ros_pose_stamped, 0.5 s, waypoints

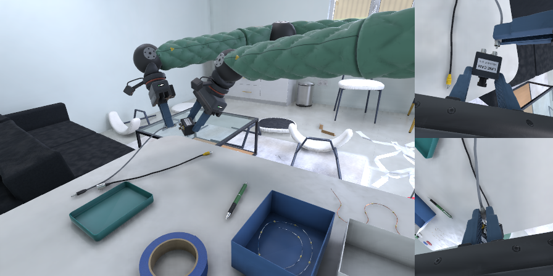R 1026 -308 114, -17 43 -89, 15 -88 -45, 9. L 951 -308 107, 52 -24 -82, 19 -90 39, 39. Camera 1060 379 364, -20 -89 -41, -97 24 -5
right_pose: {position: {x: 1.0263, y: -0.3078, z: 0.1142}, orientation: {x: -0.967, y: -0.091, z: 0.064, w: 0.228}}
right_gripper: {position: 0.0094}
left_pose: {position: {x: 0.9508, y: -0.3078, z: 0.1070}, orientation: {x: 0.943, y: 0.147, z: 0.248, w: 0.168}}
left_gripper: {position: 0.0390}

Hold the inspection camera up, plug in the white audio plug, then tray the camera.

right_pose: {position: {x: 1.0188, y: -0.3073, z: 0.1155}, orientation: {x: -0.967, y: -0.091, z: 0.065, w: 0.229}}
right_gripper: {position: 0.0000}
left_pose: {position: {x: 0.9505, y: -0.3078, z: 0.1074}, orientation: {x: 0.942, y: 0.146, z: 0.250, w: 0.168}}
left_gripper: {position: 0.0293}
